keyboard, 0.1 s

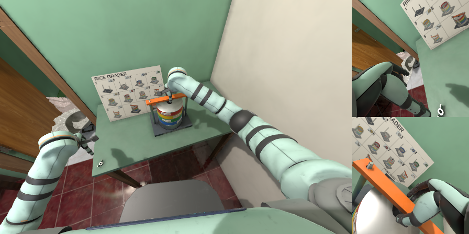R -36 446 482, -1 100 1, -31 -1 95, 42, tips 13 12 104, 18 67 106, 4 66 105. L -399 505 223, 0 100 0, 68 0 -73, 58, tips 13 8 104, 13 -88 104, 5 -36 69. Base. Head -5 49. Camera 672, 0 79 61, 100 -1 0

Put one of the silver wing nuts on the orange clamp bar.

R> x1 L> z3 middle 0 1 -1
